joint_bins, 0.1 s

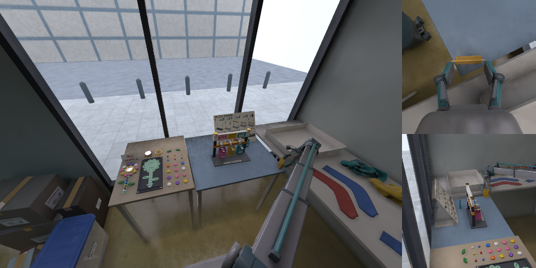R joints 56 85 216 216 24 -99 -121, 590 -638 24, 19 43 -88, 91 -40 0, 64. Torso joints 619. Base. Camera 40 151 823, 78 -17 -60, -22 -98 0

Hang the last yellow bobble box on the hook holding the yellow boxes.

128 128 128 128 128 128 128 171 128 128 128 128
